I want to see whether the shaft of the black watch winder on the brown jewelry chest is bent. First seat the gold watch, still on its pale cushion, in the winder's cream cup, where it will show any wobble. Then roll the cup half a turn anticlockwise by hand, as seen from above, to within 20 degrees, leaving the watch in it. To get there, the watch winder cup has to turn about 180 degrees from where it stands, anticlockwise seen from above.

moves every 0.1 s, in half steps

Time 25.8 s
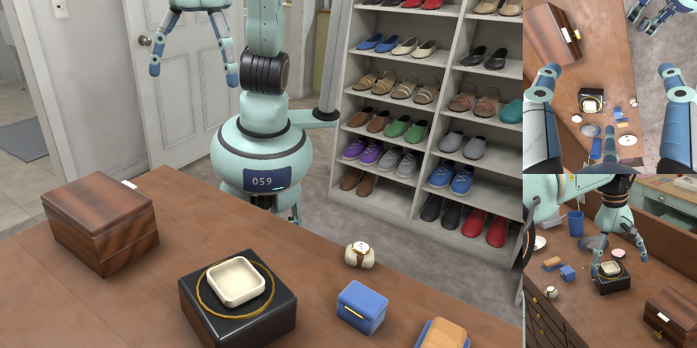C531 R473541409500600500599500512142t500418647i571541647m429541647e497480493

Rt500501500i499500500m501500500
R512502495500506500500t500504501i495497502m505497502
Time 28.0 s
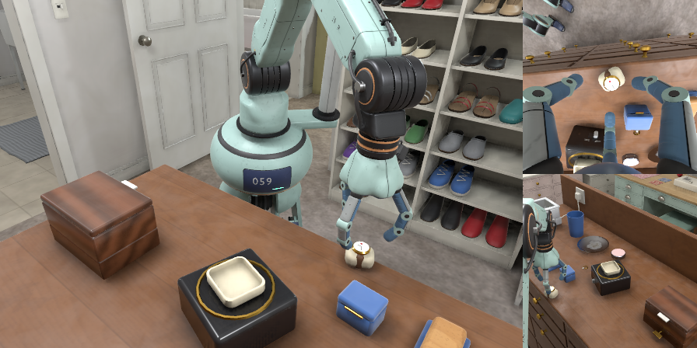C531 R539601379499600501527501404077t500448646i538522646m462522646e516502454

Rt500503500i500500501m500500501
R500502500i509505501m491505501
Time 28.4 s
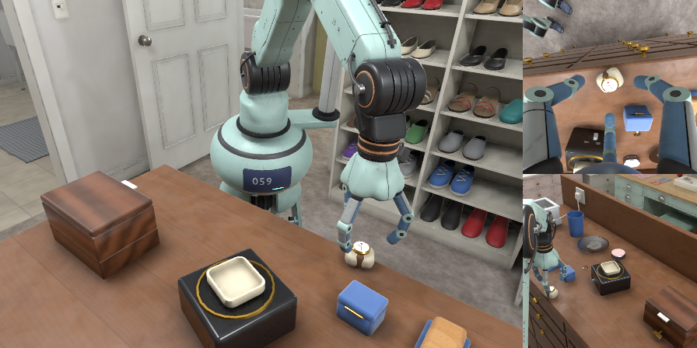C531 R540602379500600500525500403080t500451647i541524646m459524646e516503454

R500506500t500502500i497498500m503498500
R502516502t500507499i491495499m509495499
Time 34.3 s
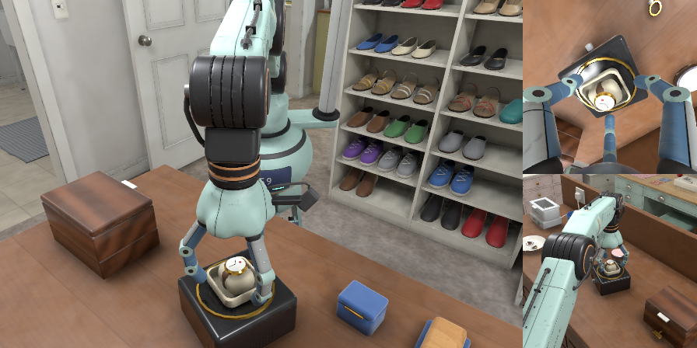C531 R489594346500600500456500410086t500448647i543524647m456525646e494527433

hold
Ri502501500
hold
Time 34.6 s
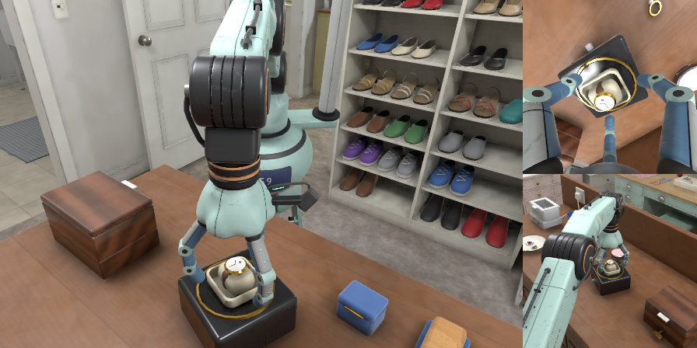C531 R489594346500600500456500410089t500447647i545526647m454526646e494527433

hold
R498504504
R495510508t500501500i499500500m502499500
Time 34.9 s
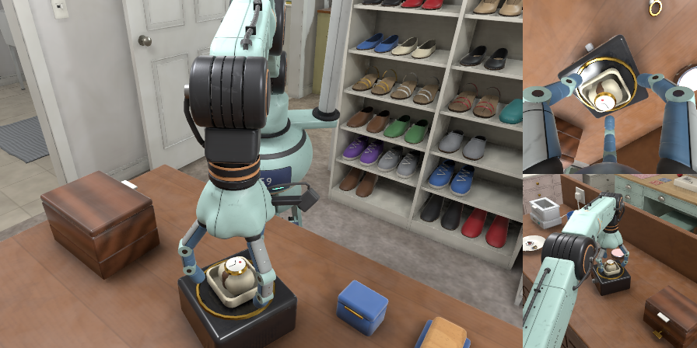C531 R489594346500600500456500410089t500447647i545526647m454526646e494527433

R493514509t500505500i494497500m507496500
R495516508i496498500m505498500
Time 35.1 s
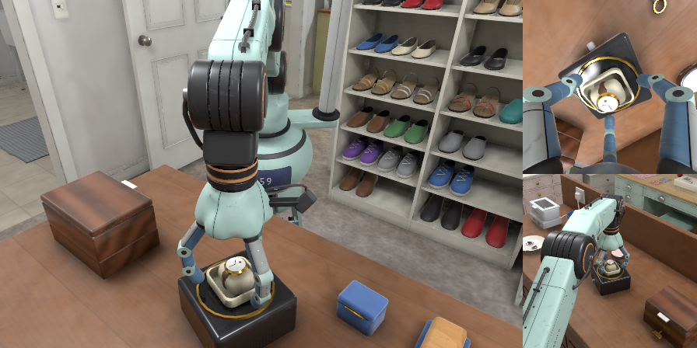C531 R488595347500600500456500410088t500448647i545526647m455526646e494526434

R498512502t500503500i496498500m504498500
R500506500t500508499i490494499m510495499
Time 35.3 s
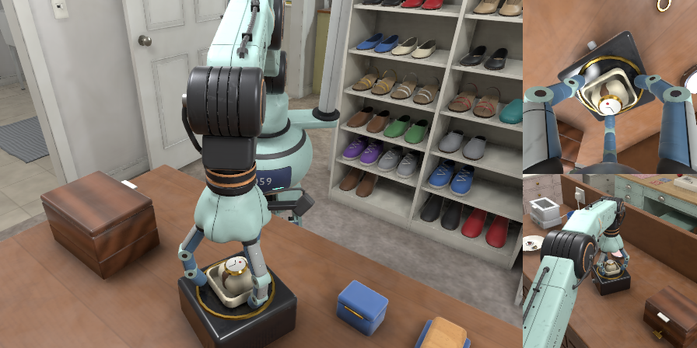C531 R488597348500600500456500410080t500451647i541524647m459524646e494525434

R500504500t500501500i500499500m500500501
Ri502501500
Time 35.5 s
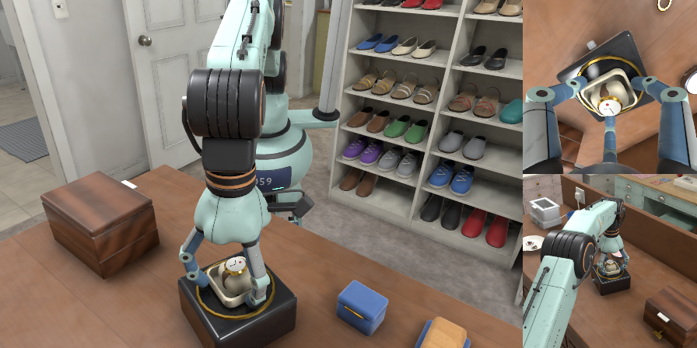C531 R488598348500600500456500410072t500454646i537521646m462522646e494525434

Rm496502500
Rt500506500i496498500m504497500
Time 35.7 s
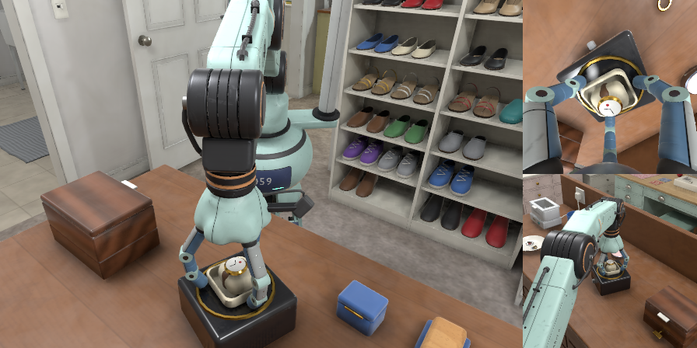C531 R488598348500600500456500410077t500453647i540523647m460524647e494525434

Rt500508500i494497500m506496500
Rt500505499i493496499m507496499
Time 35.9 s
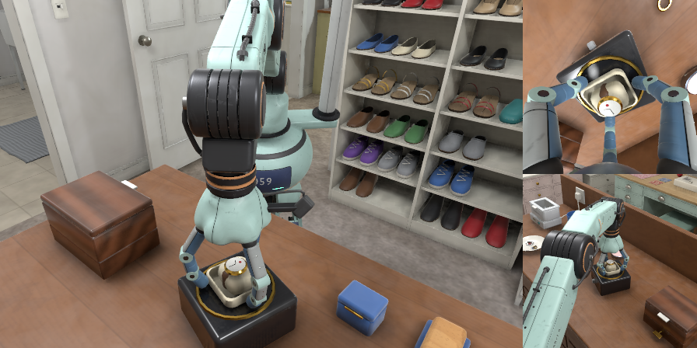C531 R488598348500600500456500410072t500456647i537521647m462523647e494525434

Rt500509498i489494497m512492497
Rt500512497i485491496m517489495
hold
Rt500512498
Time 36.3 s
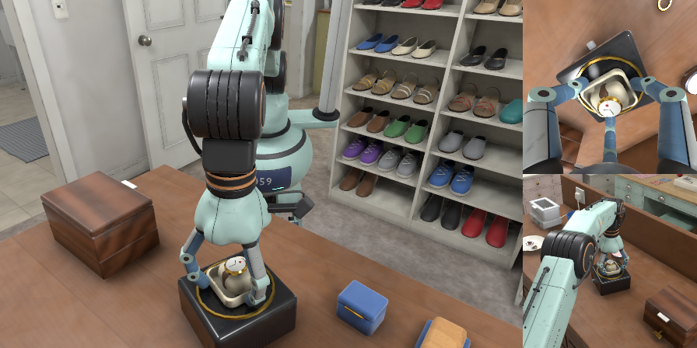C531 R488598348500600500456500410068t500457646i535520646m463522646e494525434

Ri487493497
Rm515489496
R500498500500498500500
R500498500500486500500
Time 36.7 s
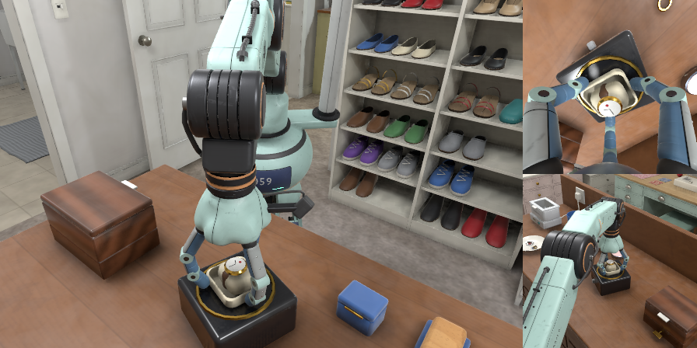C531 R488598348500600500456500410068t500457646i535520646m463522646e494525434

R500498500500470500500
R500498500500448500500
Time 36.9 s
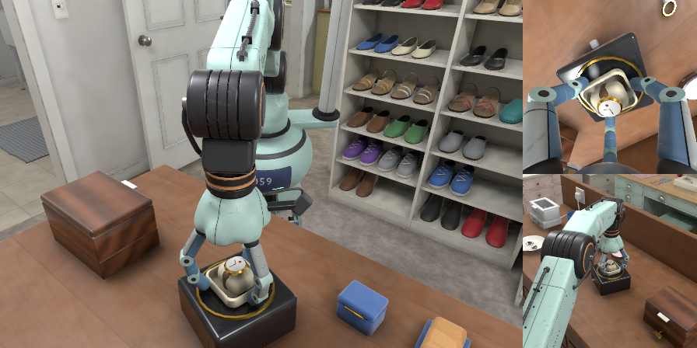C531 R488598348500600500467500406068t500457646i535520646m463522646e494526434

R500498500500432500500
R500498500500416500500
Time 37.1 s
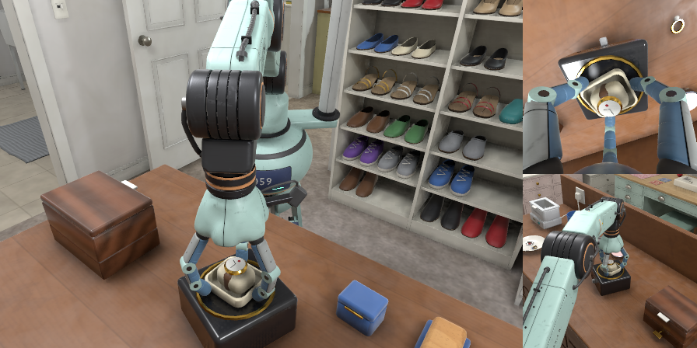C531 R488598348500600500492500400068t500457646i535520646m463522646e494526434

R500498500500406500500
R500498500500400502500
